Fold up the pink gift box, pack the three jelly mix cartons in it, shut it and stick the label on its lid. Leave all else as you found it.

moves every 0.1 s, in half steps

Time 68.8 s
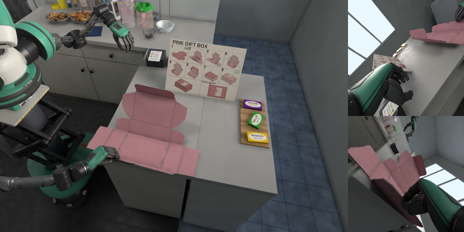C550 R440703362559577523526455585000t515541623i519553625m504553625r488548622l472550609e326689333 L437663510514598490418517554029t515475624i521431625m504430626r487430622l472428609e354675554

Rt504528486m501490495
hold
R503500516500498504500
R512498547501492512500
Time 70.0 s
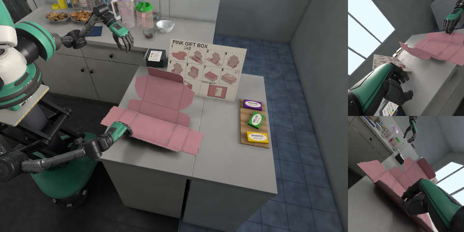C550 R447703396530589535522458588000t517540624i522553626m504552624r489543619l472550609e349685345 L437663510515598491418517554029t515475624i521431625m504430626r487430622l472428609e354675554

R520500575503490520500
R517500571503490518500
R517500567503490518500
R517500565503490518500m500491496r498508504
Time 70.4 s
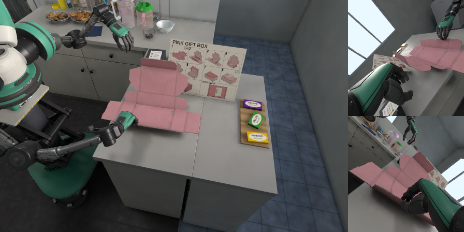C550 R450703412516591539521459589000t516540624i521552626m505553625r489543619l472550609e360681355 L437663510515598491418517554029t515475624i521431625m504430626r487430622l472428609e354675554

R512500549503492514500
R504500524
R500502504
hold
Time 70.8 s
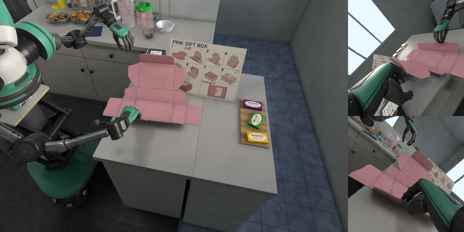C550 R451702419510591540520459589000t515540624i521552626m504554625r488543619l472550609e365679360 L437663510514598490418517554029t515475624i521431625m504430626r487430622l472428609e354675554

Rm501490495r498509505
hold
hold
R497502490500510502500
R497502482500520502500
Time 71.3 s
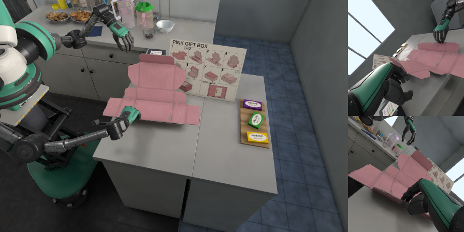C550 R451703418510591540523459588000t515540624i521552626m505554625r488544620l472550609e364680359 L437663510514598490418517554029t515475624i521431625m504430626r487430622l472428609e354675554

R497500484
R497498492500504500500
R500500498t505529485m500487494r499505502
hold
